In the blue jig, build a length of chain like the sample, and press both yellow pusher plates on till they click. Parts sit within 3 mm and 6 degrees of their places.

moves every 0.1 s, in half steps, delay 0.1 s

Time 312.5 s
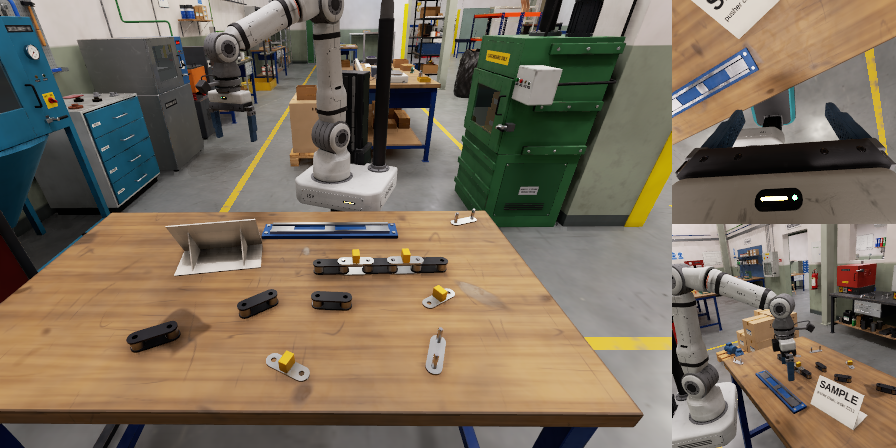C530 R428568493500600500408500539110e494485554

hold
R500494500
R500482500e500482500
R500464500e500464500
R500450500e500452500
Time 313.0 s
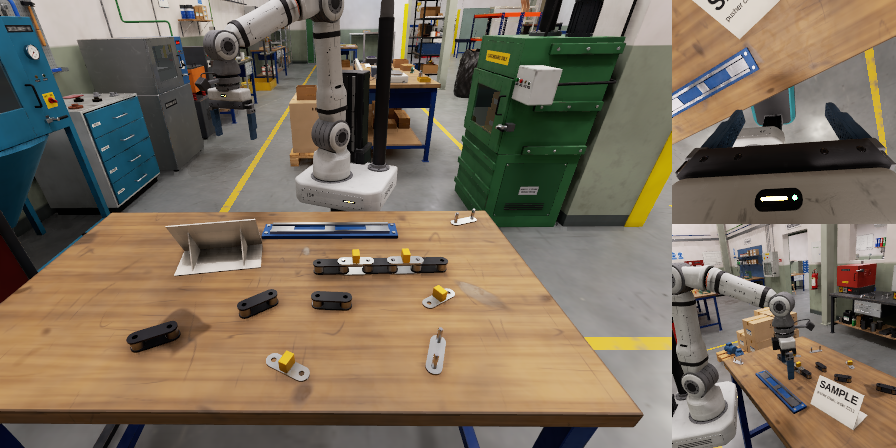C530 R429567493500600500408500539110e494484554

R500444500e502454502
R500448500e502456502
R500456500e500456500
R500458500e500456500
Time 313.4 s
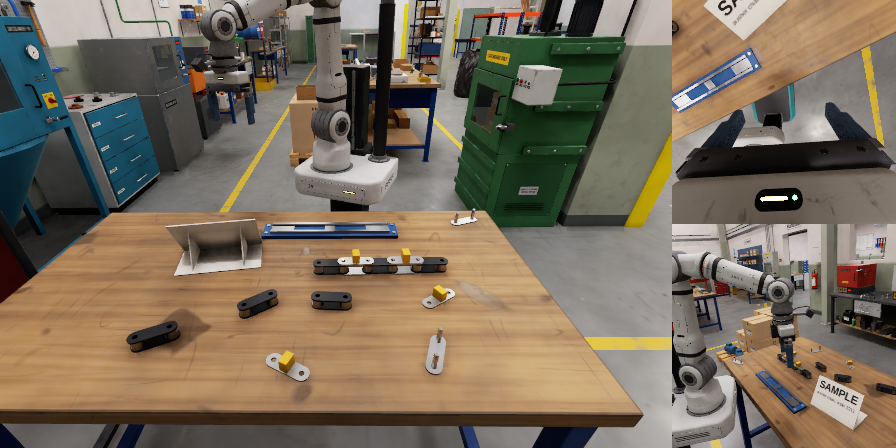C530 R428555493500600500408500539110e494474555

R500458500e500456500
R500466500e498456498
R500482500e498470498
hold
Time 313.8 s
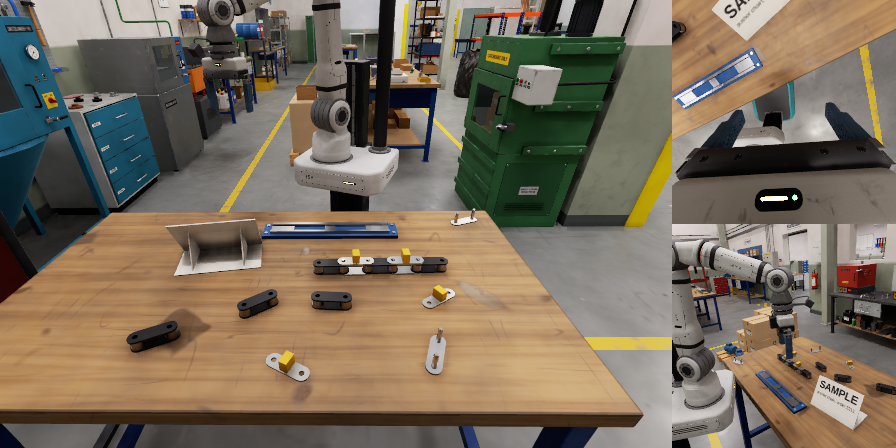C530 R429548493500600500408500539110e494466554

hold
hold
hold
hold
B502500503
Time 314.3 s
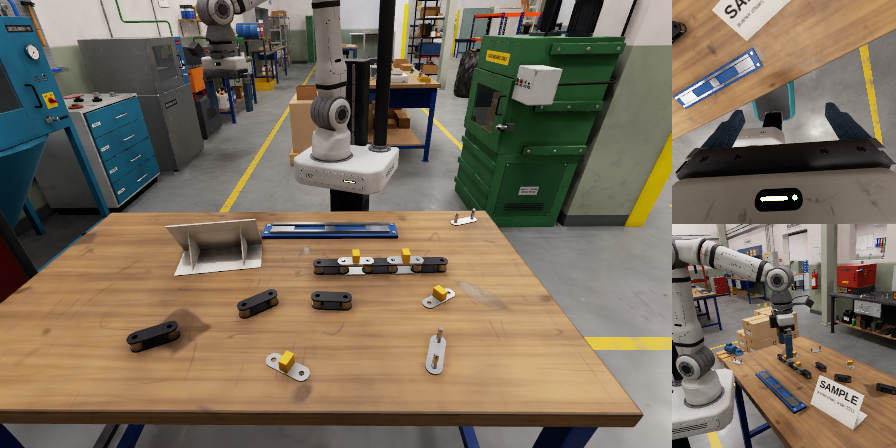C530 R428548493500600500408500539110e494464554

B509500514
B519501532
R499502494 B529501553
R501502494 B537502571
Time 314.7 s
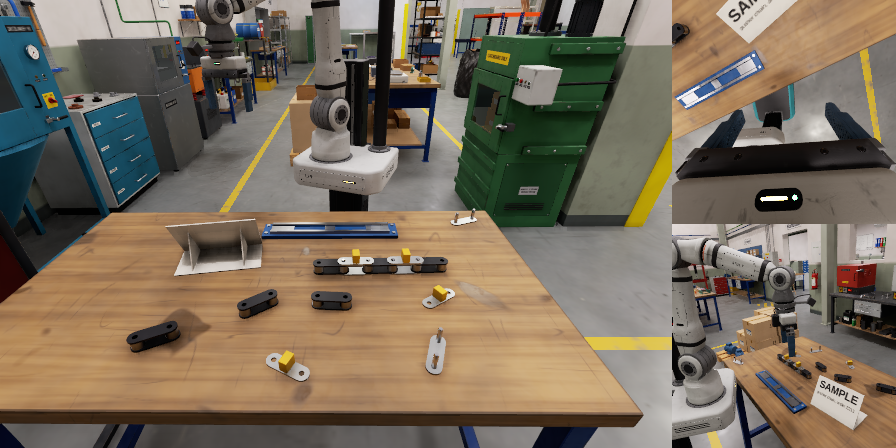C530 R429547491500600499408500538110e493464551

B543503587
B547504598
R504500496 B546505601
R502500498 B541504596
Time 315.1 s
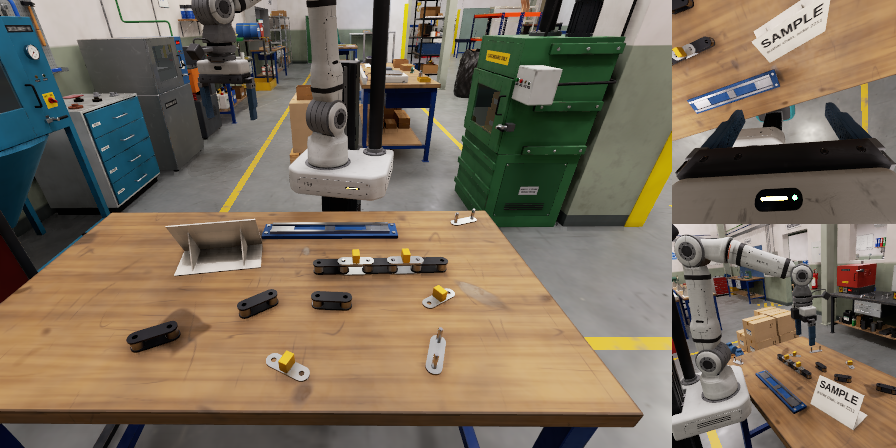C530 R437548463500600500403500523110e491464534

B534506585
B525508561
B513508534
R496498507
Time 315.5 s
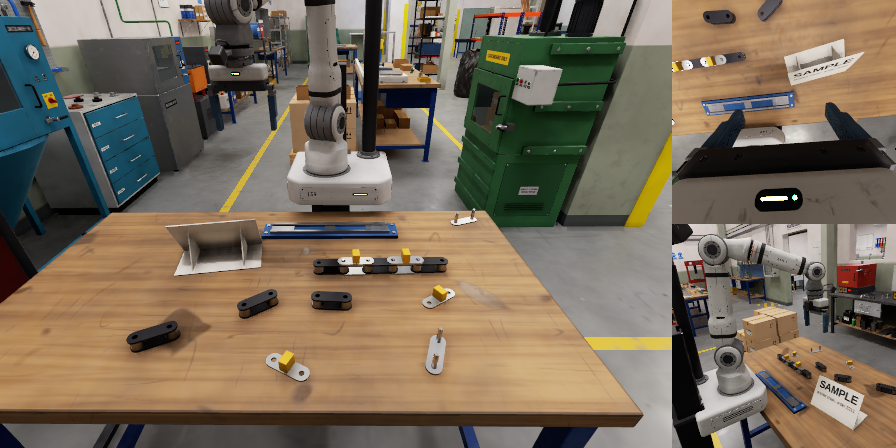C530 R453548437500600500400500503110e491464519

R493496510
hold
hold
hold
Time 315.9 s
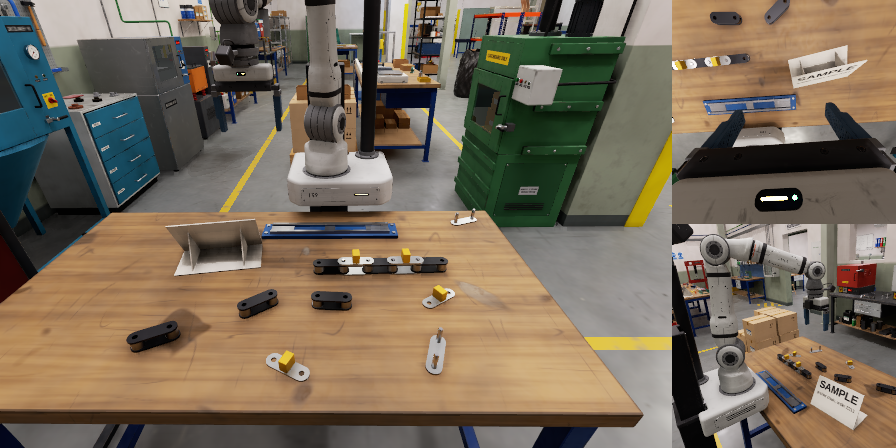C530 R454547437500600500400500501110e491464518

hold
hold
hold
hold
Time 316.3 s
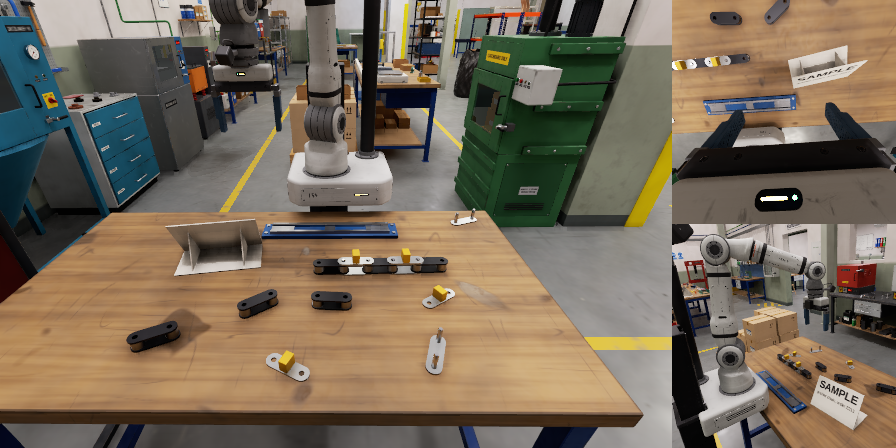C530 R454548437500600500400500501110e491464518

hold
R511506491500496500460 B500500500
R525516480500490500460
R545528467500484500460
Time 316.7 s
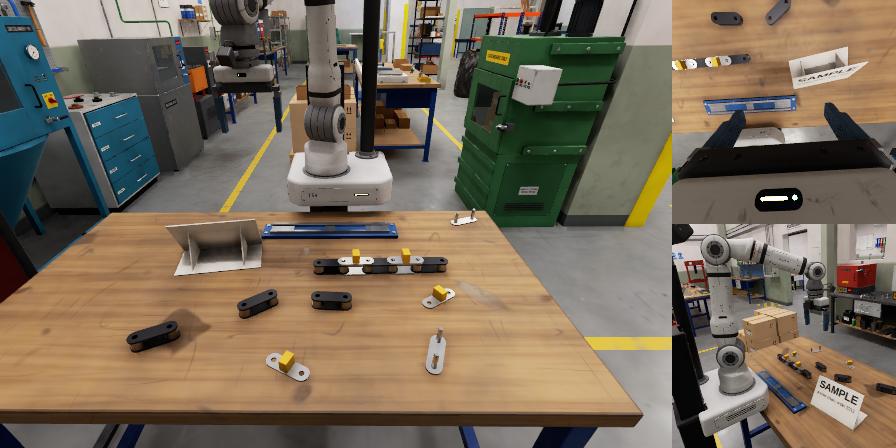C530 R455548435500600500400500499103e491464518

R559536457500478500461
R571544448500474500500
R578550441500472500500
R583552437500470500500
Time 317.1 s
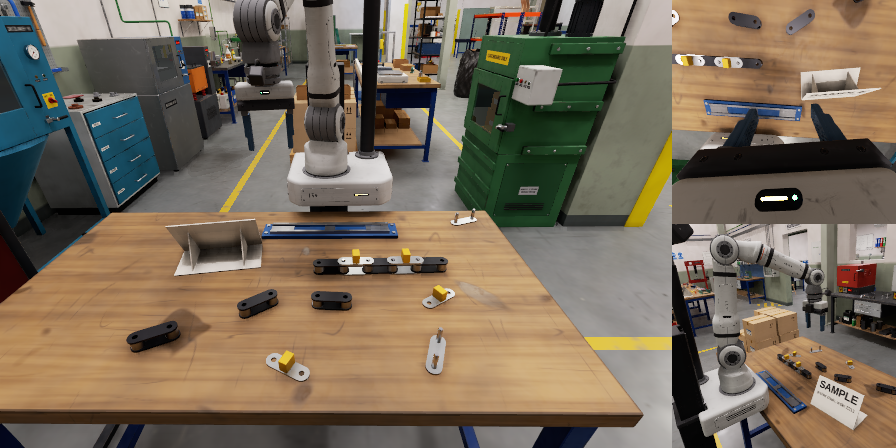C530 R466555428500600500401500486072e490465512

R585552437501468498500
R585552437499468498500
R583552437498468499500
R583552437498470499500
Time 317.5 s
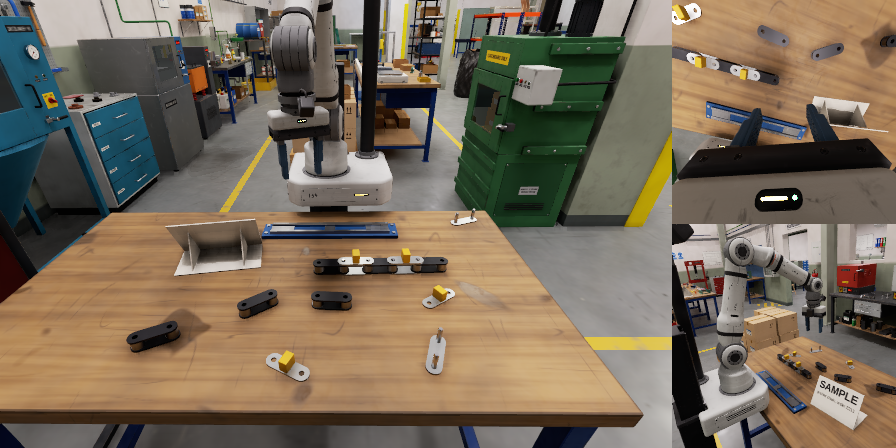C530 R485567414500600500407500462060e491467498

R583552437498470499500
R583552437499470498500
R583552437501468498500
R584552435501468498500
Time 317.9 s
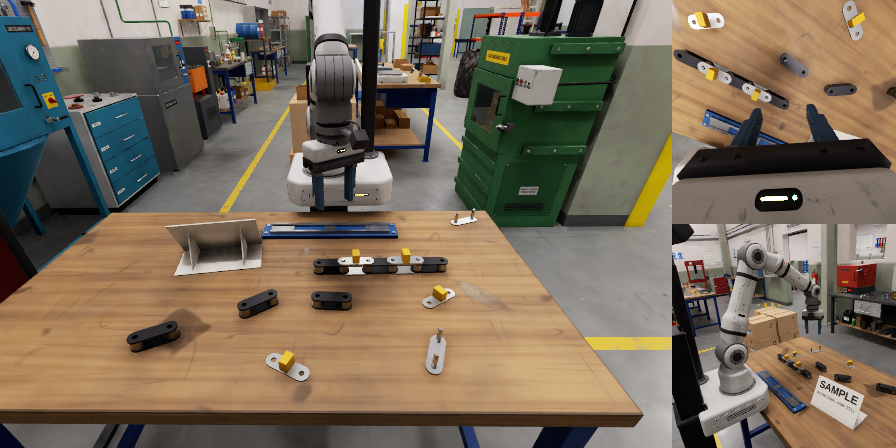C530 R501577401500600500417500444060e495472483

R584552435498468499500
R583552437498470499500
R583550439498470499500
R583552437499468498500
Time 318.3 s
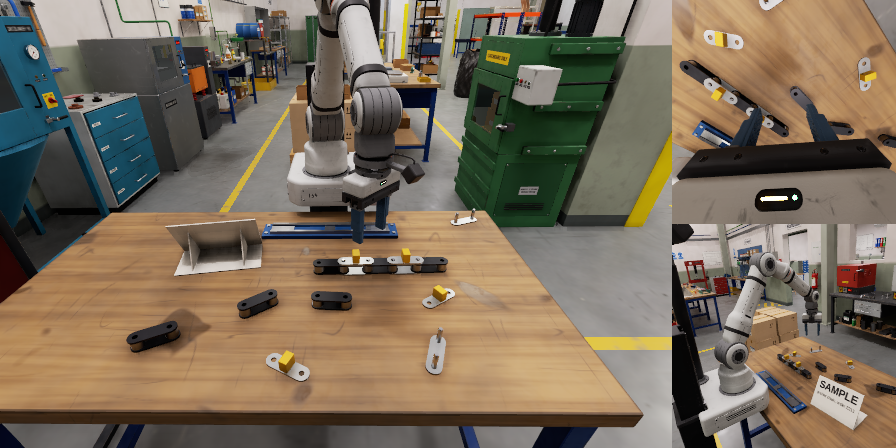C530 R518588388499600500432500427060e502480468

R583552437499468498500
R581554436500470500500
R581558438500470500500
R576564441498470499500
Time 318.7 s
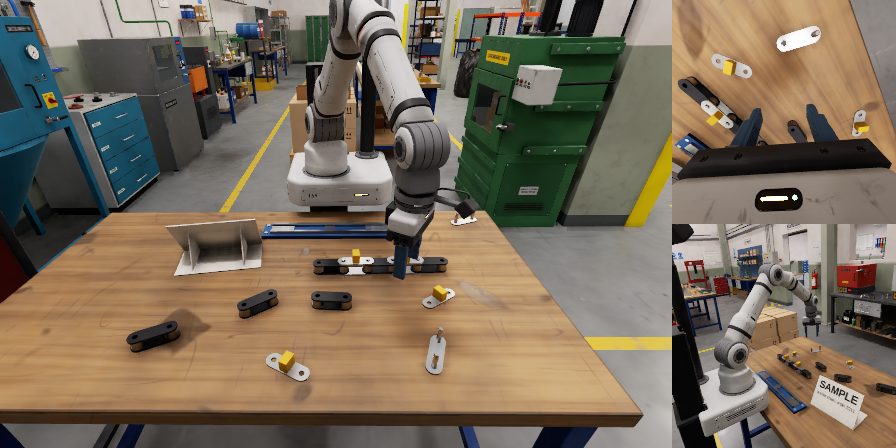C530 R535599375499600501449500414060e512492454

R570568446499472498500
R557566456499476498500
R541562468498482499500
R522548481498490499500
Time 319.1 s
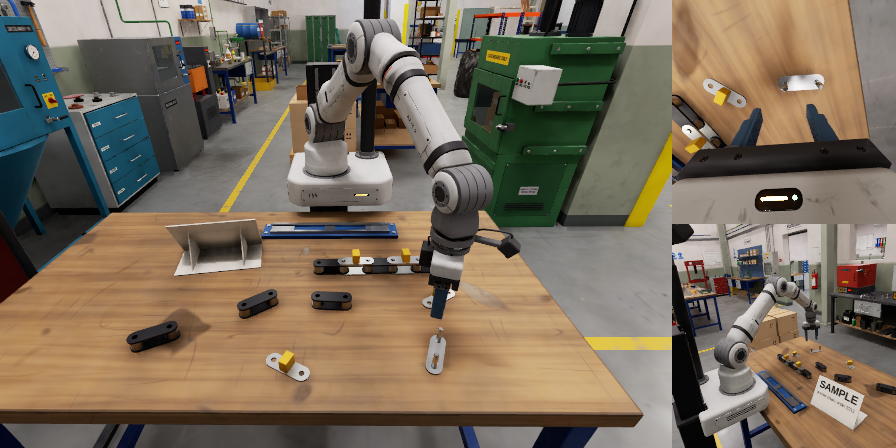C530 R548612365500600501466501406060e520508443

R510532493498494499500
hold
R500504500
hold
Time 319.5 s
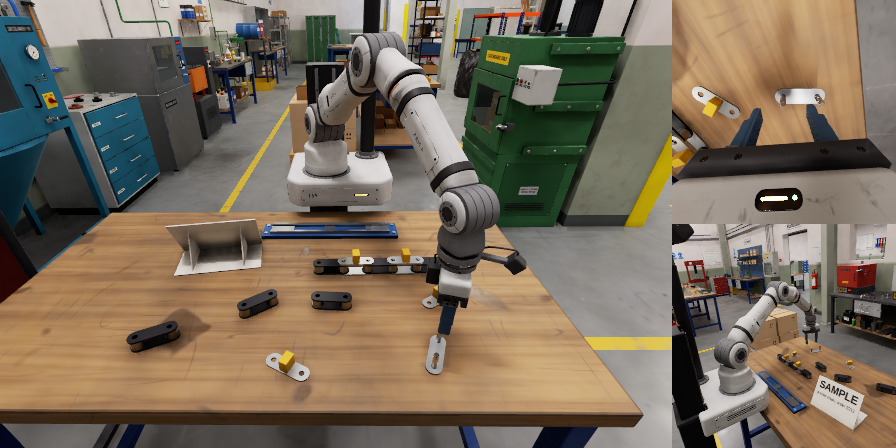C530 R550618364500600500470500405060e523514440

R498500499
hold
hold
R499512502500500500472
R499524504
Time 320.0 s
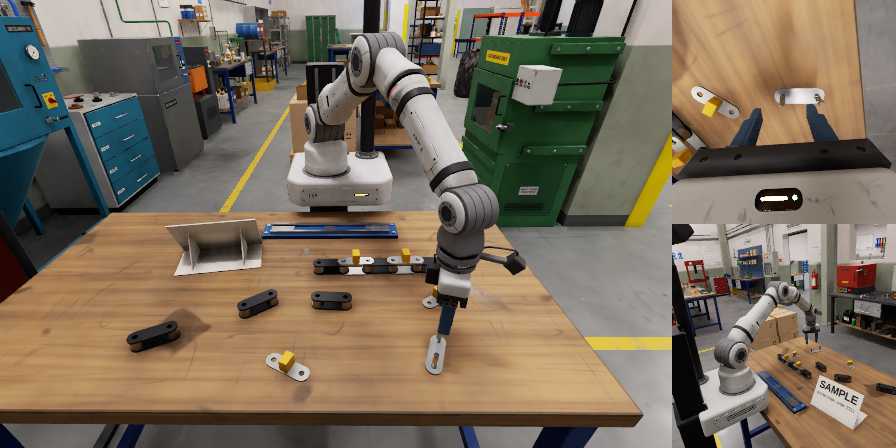C530 R550618363500600500470500405060e523514440

R499538504
R499544502500498500476
R499548502
R499546502500500500485
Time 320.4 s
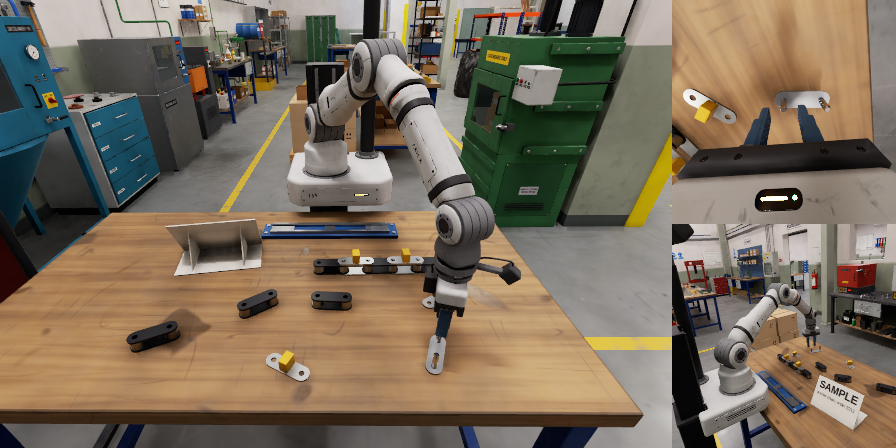C530 R550625364500600500470500405032e523517438

R499536502
R500522500500500500500
R500510500
hold
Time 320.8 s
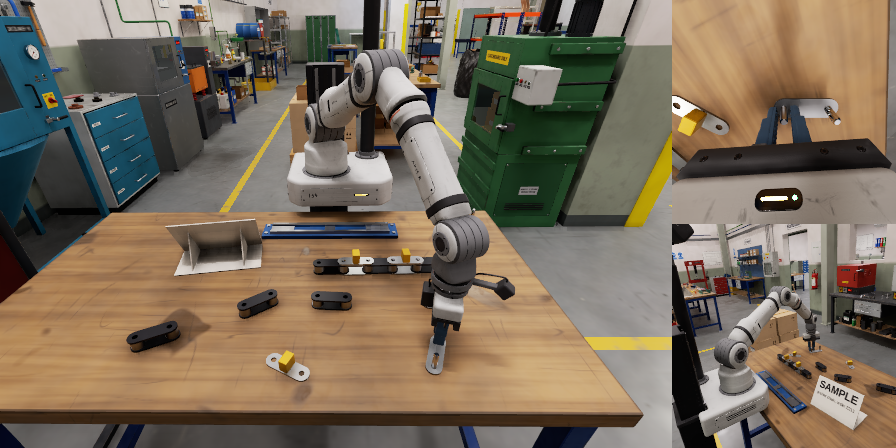C530 R550632364500600500470500405017e524522436

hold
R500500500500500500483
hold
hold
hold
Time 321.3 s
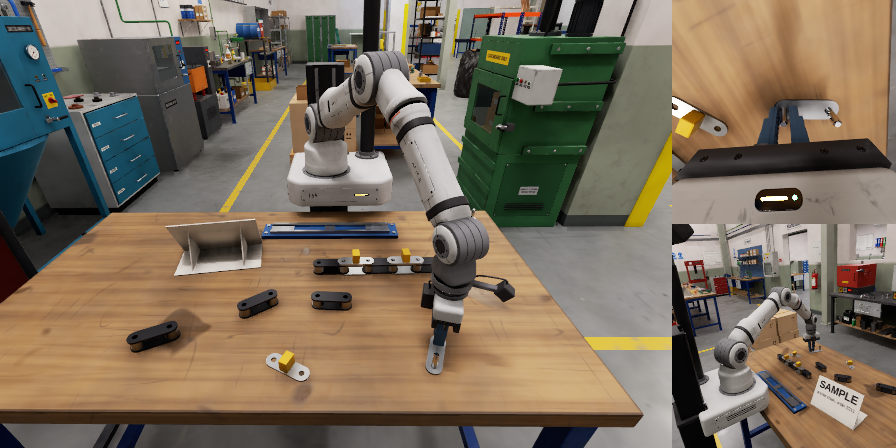C530 R550633364500600500470500404010e524522436

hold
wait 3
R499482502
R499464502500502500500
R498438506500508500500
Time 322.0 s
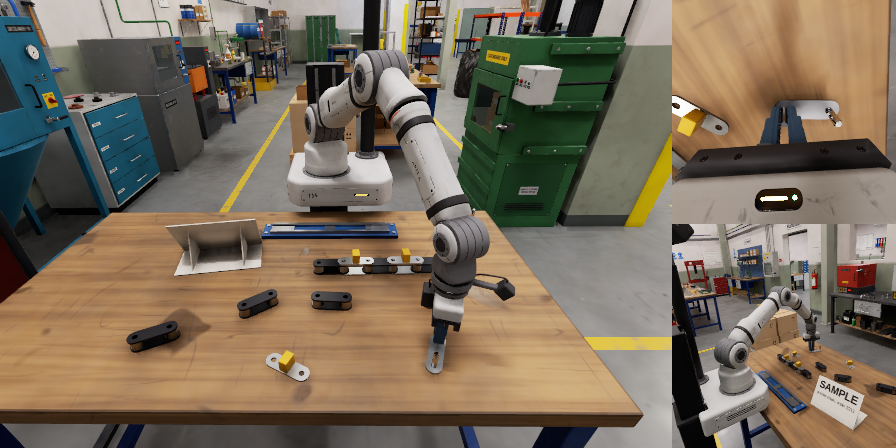C530 R550631364500600500470500405009e524521436

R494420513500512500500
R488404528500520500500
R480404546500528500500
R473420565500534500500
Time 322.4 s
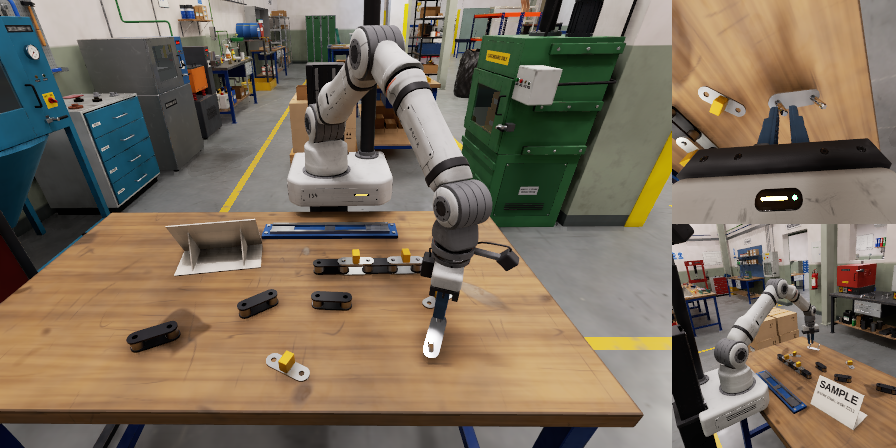C530 R548615368500600500460500408009e522511442

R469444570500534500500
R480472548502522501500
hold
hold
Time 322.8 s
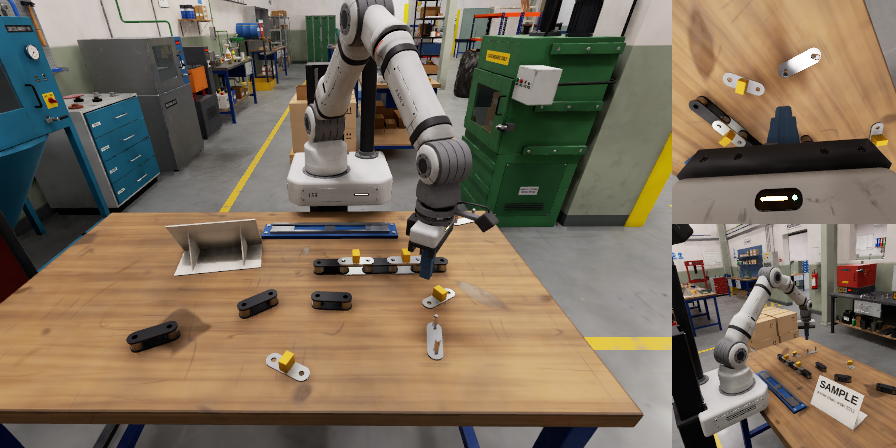C530 R544605379500600500444500417000e517496452

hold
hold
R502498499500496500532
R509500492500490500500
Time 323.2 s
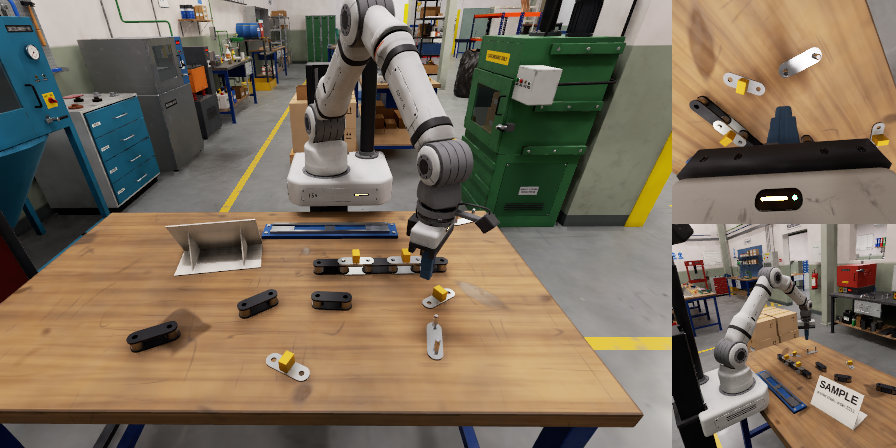C530 R544605379500600500444500417000e518496452

R514500487500482500500
R517500484500474500500
R523500480500468500500
R524506476500466500500
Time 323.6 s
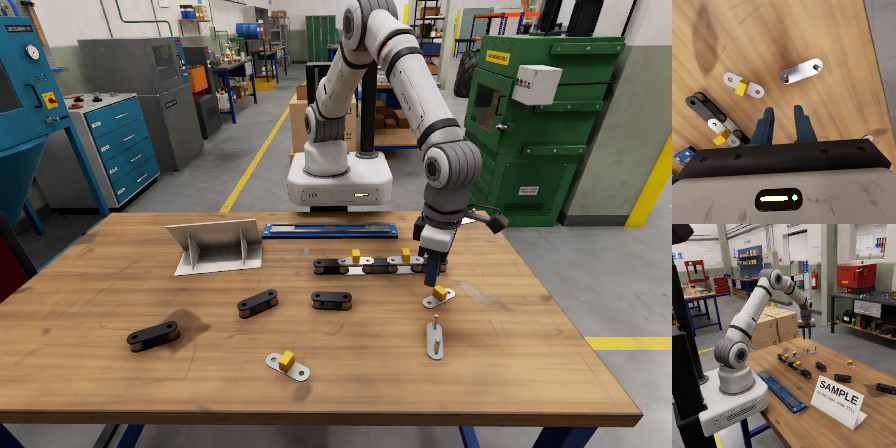C530 R547605376500600500456500410031e519498451

R520532481500466500500
R512560489500468500500
R506574495500474500500
R502568499498480499500
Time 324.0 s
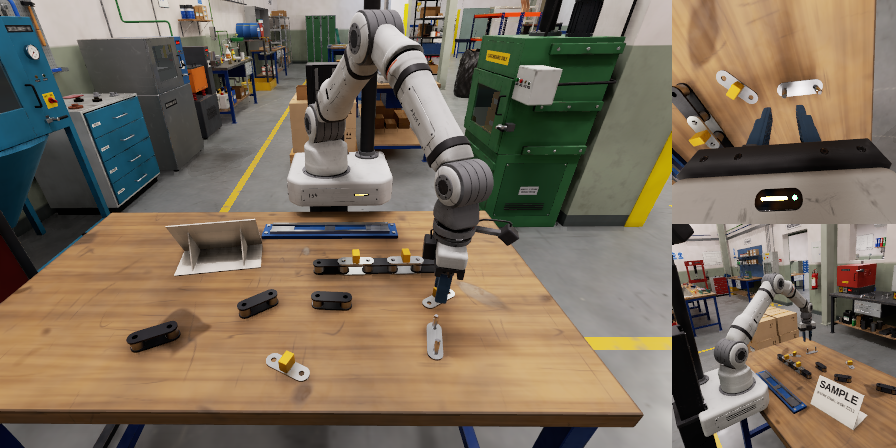C530 R550613373500600501478501402032e522504447

R499548502498486499500
R499530502500492500500
R500512500
hold
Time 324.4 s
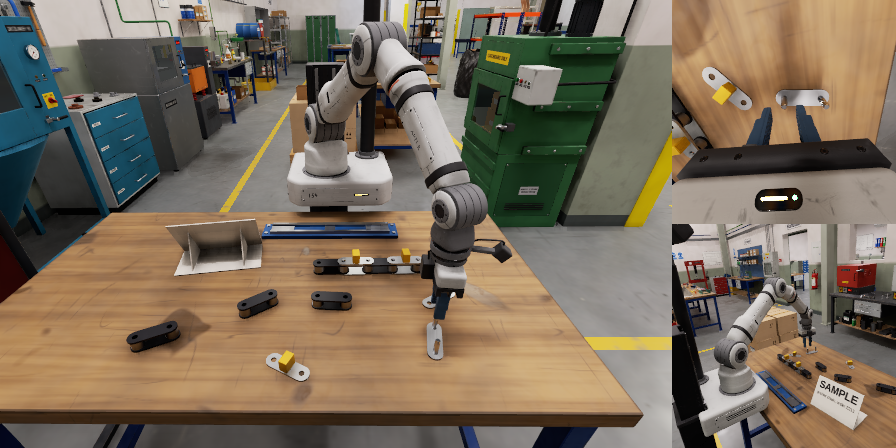C530 R550622373500600501486500401032e523509443

hold
hold
hold
R500514500
R500528500498500499494
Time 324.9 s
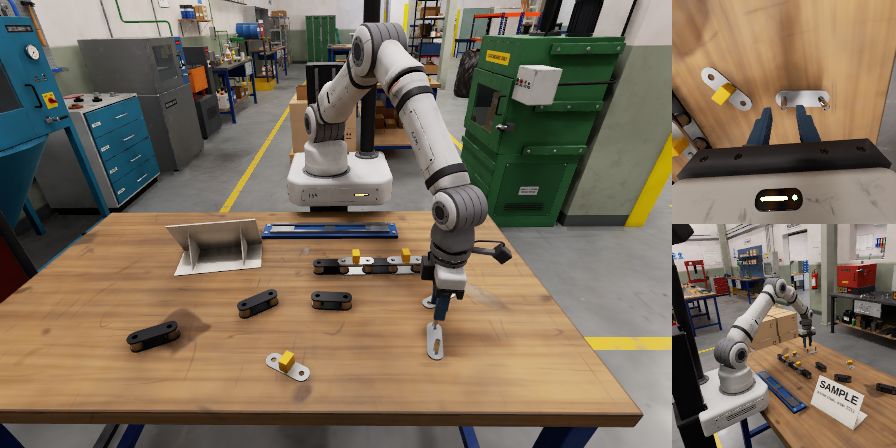C530 R550622373500600500486500401032e523510443

R500540500
R500542500500500500486
R500538500
R500526500
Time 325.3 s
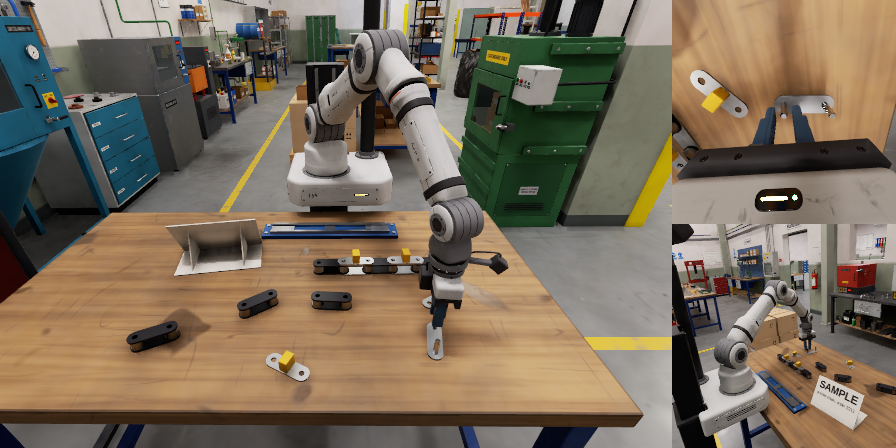C530 R550629373500600500486500401017e524514441

R499512502
R499504502
hold
R500500500500500500483
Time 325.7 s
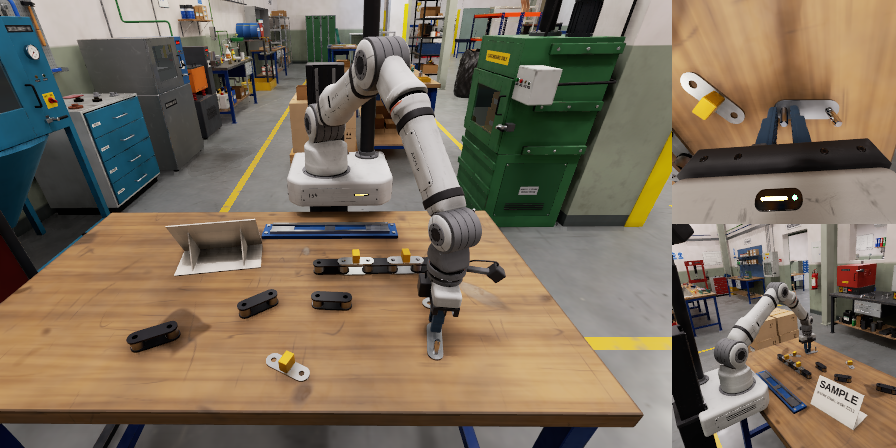C530 R550633373500600500486500401017e525516440

hold
hold
hold
hold
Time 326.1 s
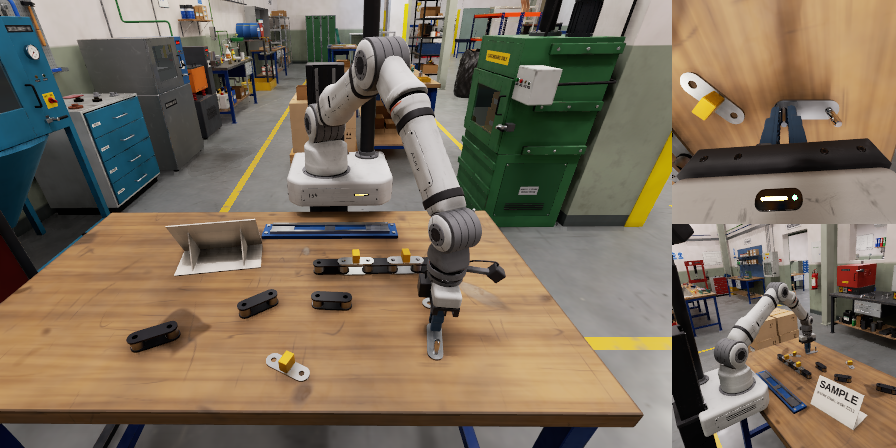C530 R550633373500600500486500401010e525516440

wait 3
R500484500
R500466500500502500500
R499440504498508499500
R494422513500514500500
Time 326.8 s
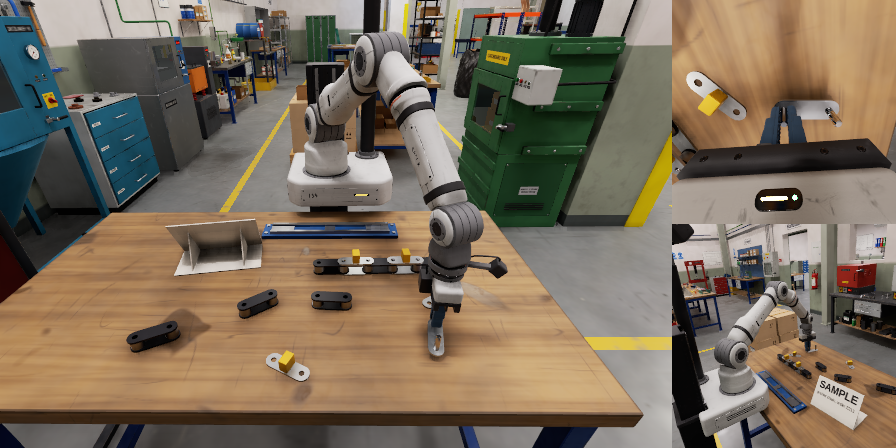C530 R550629373500600500485500401009e524514441

R488406526500524500500
R480408540500532500500
R472422552500536500500
R469442562500538500500
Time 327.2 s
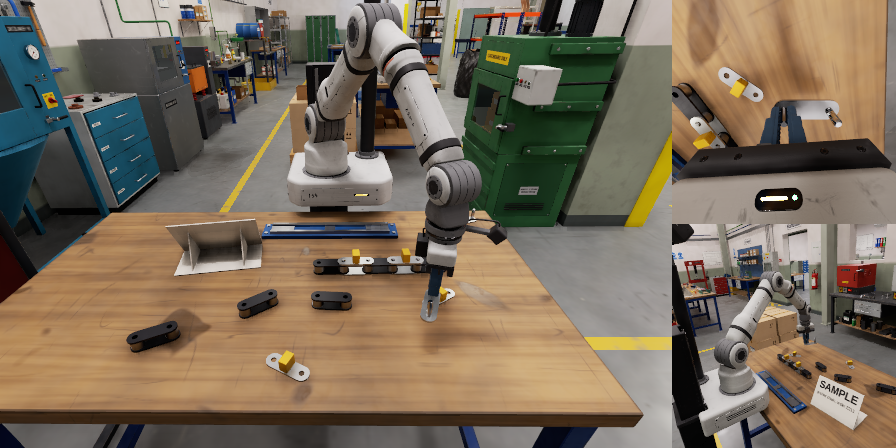C530 R547611379500600499468500405009e521501449

R466460565502540501500
R465474569502540501500
R465486571500538500500
R464492575500538500500
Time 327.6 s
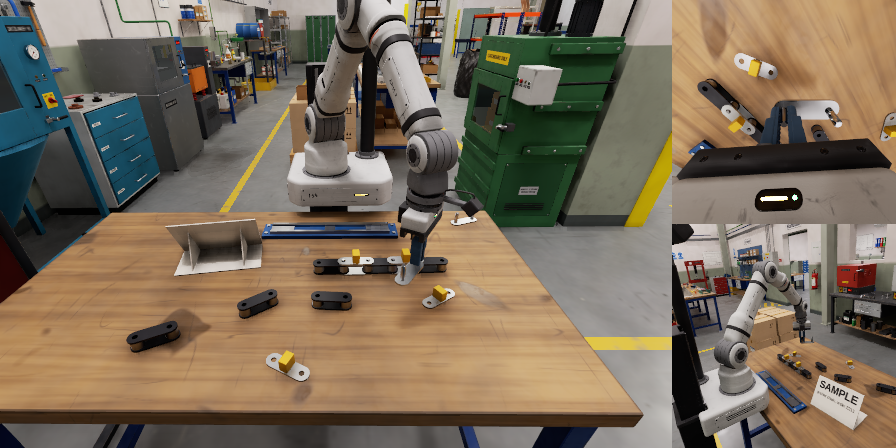C530 R541604392500600500443500418009e516489459

R462496574500540500500
R462498574502540501500
R462498574502538501500
R464498575500538500500
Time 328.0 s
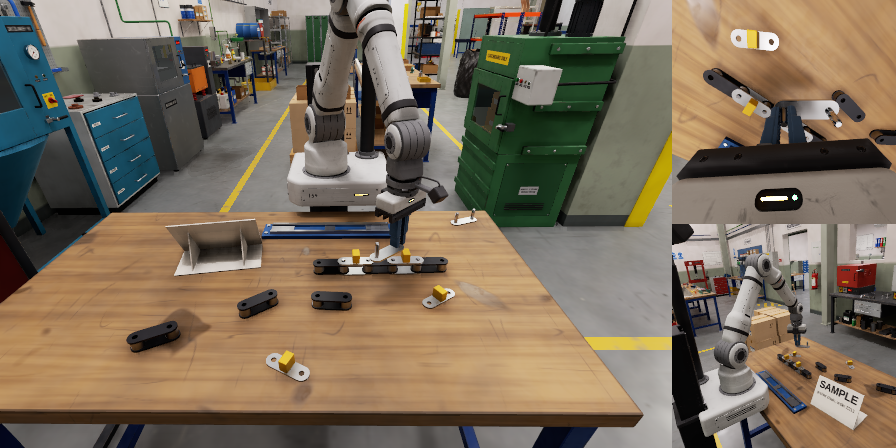C530 R533604407500600500423500437009e511481469

R464502575499538502500
R464508573499540502500
R465516571502540501500
R465524569502538501500
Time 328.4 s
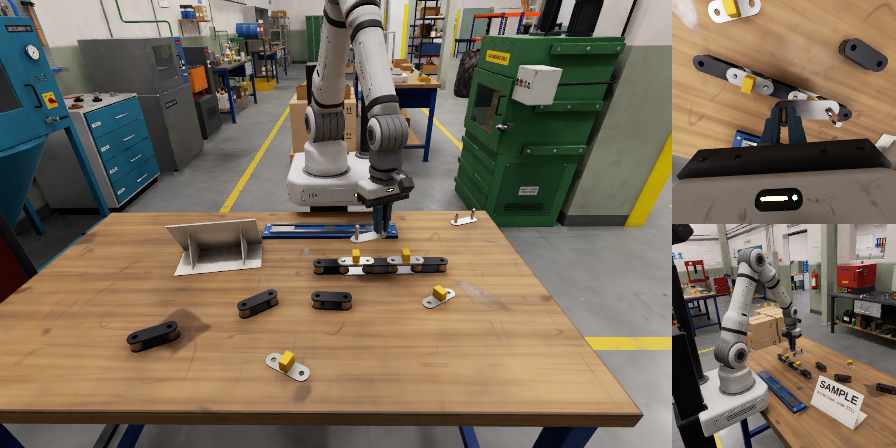C530 R526605422500600499408500460009e508475478

R466540565500538500500
R471554558500538500500
R479564542500530500500
R486564525502522501500
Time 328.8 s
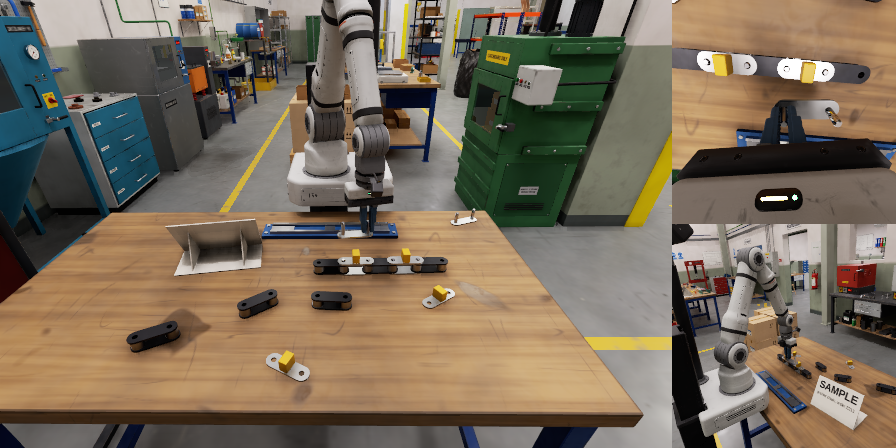C530 R520614435500600500401500486009e506474479

R494552513500512500500
R498532506500506500500
R499514502
hold
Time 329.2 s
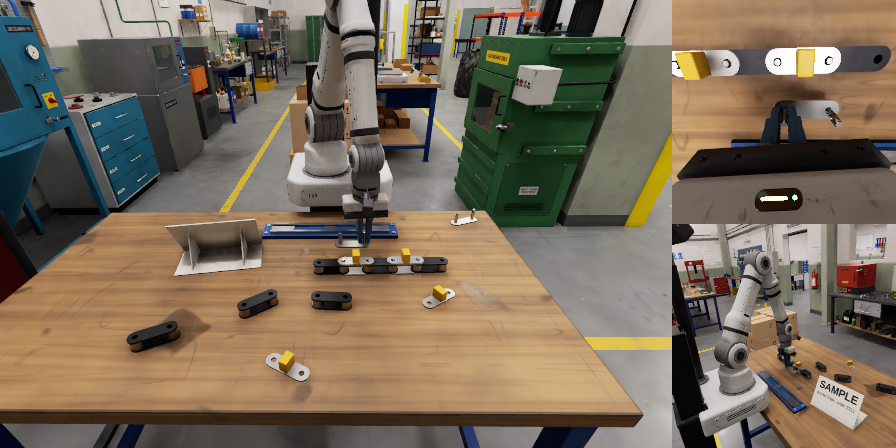C530 R518623437500600500400500494009e508479472

hold
hold
hold
B497500500
B488500500
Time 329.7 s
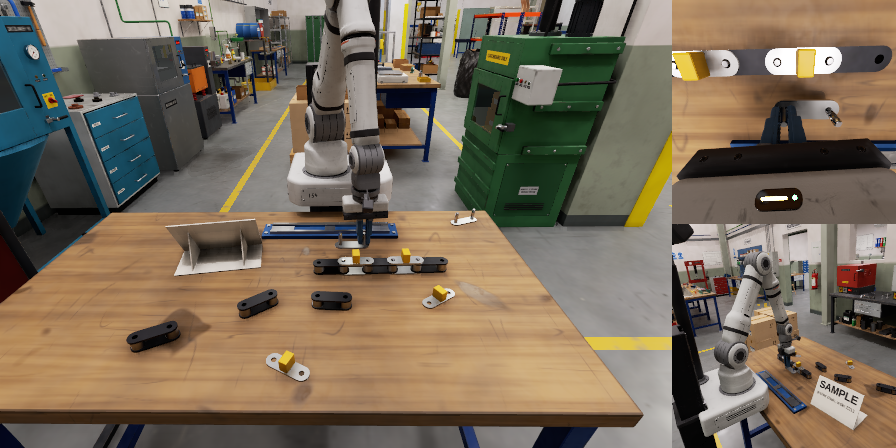C530 R518624437500600500400500494009e508479471

B475500500
B463500500
B456500501
B452500501
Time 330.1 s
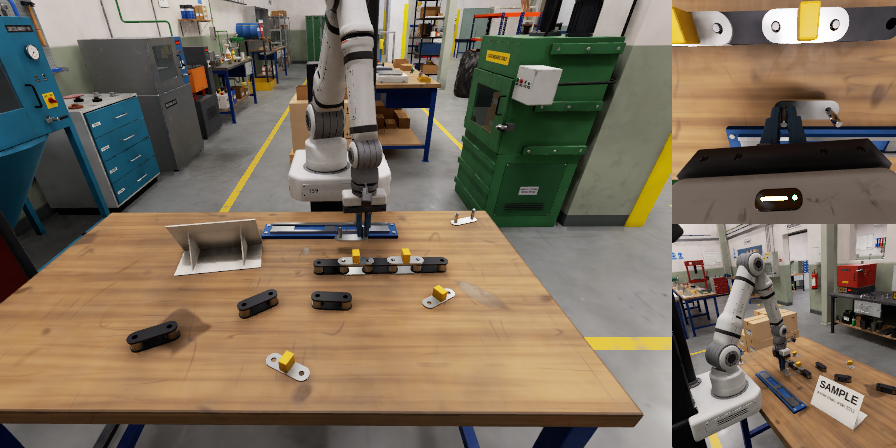C530 R518624448500600500400500494009e508479480

B453500501
B459500501
B469500501
B482500501
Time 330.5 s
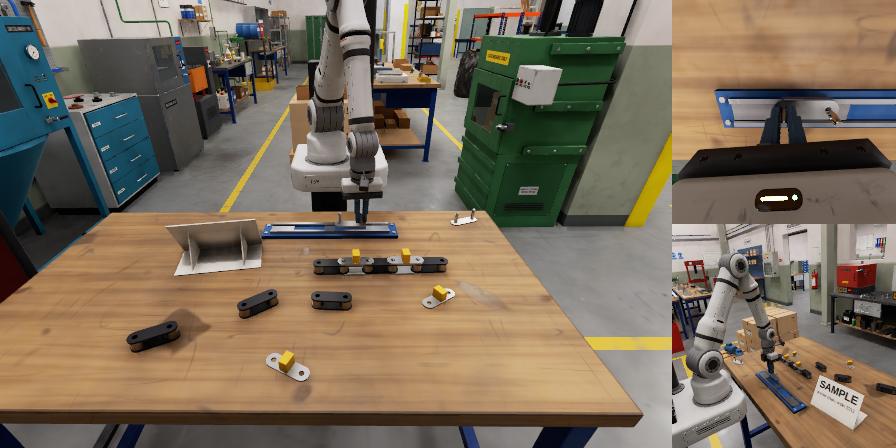C530 R519623466500600500400500494009e508479498

hold
hold
hold
hold
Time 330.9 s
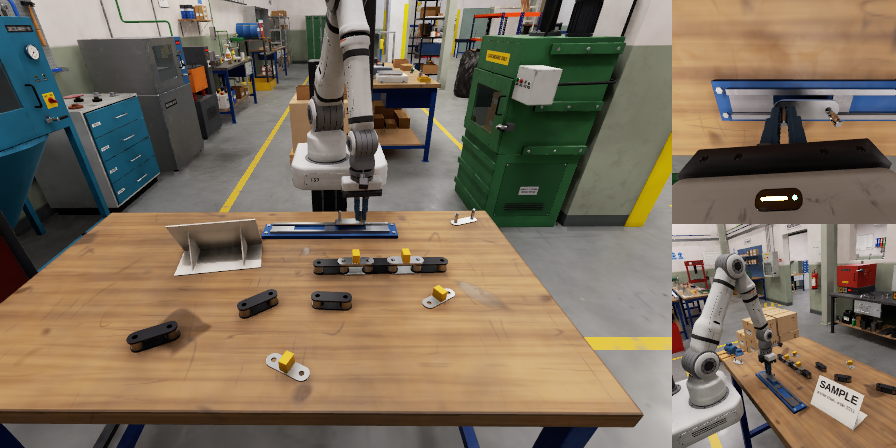C530 R519624468500600500400500494009e508479503

R499498502
hold
hold
hold
